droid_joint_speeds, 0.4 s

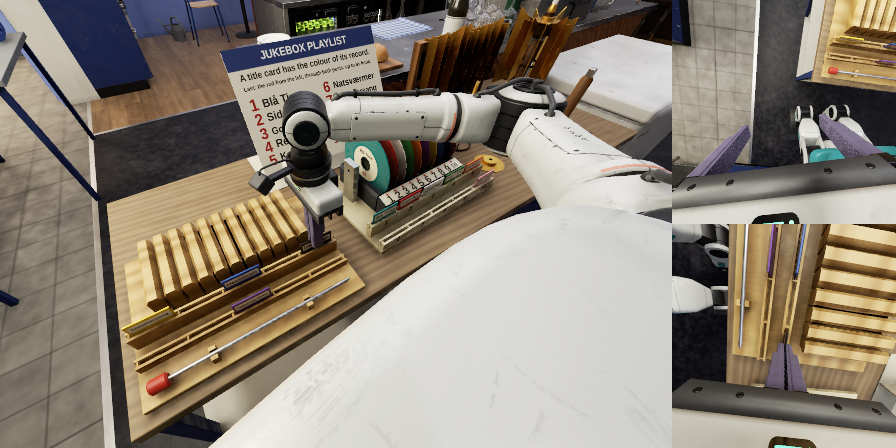R joints 74 55 -78 112 81 -92 -26, 422 -248 855, 0 0 -100, 99 -15 0, 2. L joints 123 73 -86 134 -57 108 -107, 270 280 1062, 0 0 -100, 12 -99 0, 128. Torso joints 333. Base. Head -41 49. Camera 129 -51 1300, 50 -43 -75, -65 -76 0

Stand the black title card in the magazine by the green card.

[0.15, 0.04, 0.12, 0.04, 0.18, -0.19, -0.01, 1.00, 0.00, 0.00, 0.00, 0.00, 0.00, 0.00, 0.00, 0.00, 0.000, 0.000, 0.000, 0.000, 0.00, 0.00]
